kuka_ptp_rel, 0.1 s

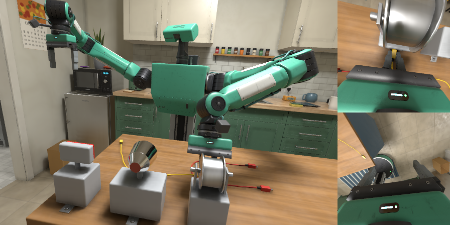R joints 146 57 -126 96 -61 101 -147, 529 -395 318, 0 0 -100, 0 -100 0, 110. L joints 111 40 -124 98 -102 58 -107, 698 247 50, 43 7 -90, 17 -99 0, 12. Torso joints 563. Base. Camera 1087 256 332, -92 -29 -25, -31 95 6

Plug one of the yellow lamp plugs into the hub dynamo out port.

L: GRIP(0.4)
